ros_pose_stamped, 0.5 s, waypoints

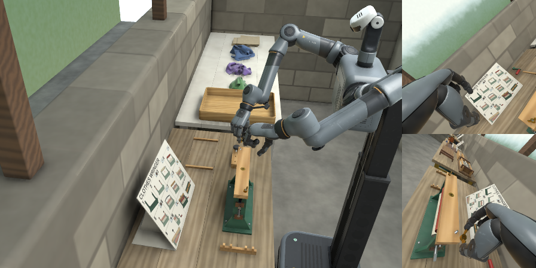R 525 67 273, -1 4 -100, 41 91 3, 16, tips 17 23 123, 25 68 125, 6 44 67, -13 41 60. L 443 492 511, 28 -7 -96, -93 24 -28, 26, tips 16 -18 124, 26 -75 125, 6 -44 75, -13 -40 67. Base. Camera 396 1559 1225, 18 -83 -53, -97 -22 2
right_pose: {position: {x: 0.5255, y: 0.0671, z: 0.2729}, orientation: {x: -0.209, y: -0.978, z: -0.017, w: 0.009}}
right_gripper: {position: 0.0163}
right_thumb: {thumb_x: 0.0167, thumb_y: 0.0232, thumb_z: 0.1232}
right_index: {index_x: 0.0254, index_y: 0.0682, index_z: 0.1248}
right_middle: {middle_x: 0.0056, middle_y: 0.0438, middle_z: 0.0674}
right_ring: {ring_x: -0.0133, ring_y: 0.0413, ring_z: 0.0601}
left_pose: {position: {x: 0.4435, y: 0.4924, z: 0.5112}, orientation: {x: -0.608, y: 0.781, z: -0.113, w: 0.089}}
left_gripper: {position: 0.0255}
left_thumb: {thumb_x: 0.0164, thumb_y: -0.0177, thumb_z: 0.1239}
left_index: {index_x: 0.0261, index_y: -0.0755, index_z: 0.1247}
left_middle: {middle_x: 0.0056, middle_y: -0.0440, middle_z: 0.0746}
left_ring: {ring_x: -0.0131, ring_y: -0.0403, ring_z: 0.0666}
base: {forward: 0.0000, left: 0.0000, turn_left: 0.000}

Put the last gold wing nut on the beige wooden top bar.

right_pose: {position: {x: 0.5279, y: 0.0931, z: 0.2755}, orientation: {x: -0.050, y: -0.999, z: -0.015, w: 0.011}}
right_gripper: {position: 0.0015}
right_thumb: {thumb_x: 0.0176, thumb_y: 0.0284, thumb_z: 0.1224}
right_index: {index_x: 0.0255, index_y: 0.0628, index_z: 0.1237}
right_middle: {middle_x: 0.0056, middle_y: 0.0438, middle_z: 0.0673}
right_ring: {ring_x: -0.0132, ring_y: 0.0413, ring_z: 0.0600}
left_pose: {position: {x: 0.4435, y: 0.4925, z: 0.5111}, orientation: {x: -0.608, y: 0.781, z: -0.113, w: 0.089}}
left_thumb: {thumb_x: 0.0163, thumb_y: -0.0176, thumb_z: 0.1238}
left_index: {index_x: 0.0259, index_y: -0.0754, index_z: 0.1245}
left_middle: {middle_x: 0.0056, middle_y: -0.0440, middle_z: 0.0747}
left_ring: {ring_x: -0.0133, ring_y: -0.0402, ring_z: 0.0667}
